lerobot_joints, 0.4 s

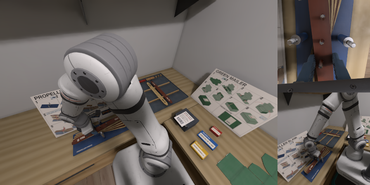R joints -49 16 126 -8 42 134, 330 276 77, 2 -12 -99, -98 -18 0, 33. Torso joints 427. Base. Camera -2 117 660, 64 -28 -71, -40 -92 0
{"j1.pos": -48.7, "j2.pos": 16.3, "j3.pos": 126.4, "j4.pos": -8.0, "j5.pos": 42.0, "j6.pos": 134.4, "grip.pos": 30, "t1.pos": 427.0, "forward.pos": 0.0, "left.pos": 0.0, "turn_left.pos": 0.0}

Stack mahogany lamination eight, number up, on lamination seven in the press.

{"j1.pos": -48.7, "j2.pos": 17.6, "j3.pos": 126.8, "j4.pos": -8.3, "j5.pos": 40.4, "j6.pos": 134.8, "grip.pos": 0, "t1.pos": 427.0, "forward.pos": 0.2, "left.pos": 0.0, "turn_left.pos": 0.0}
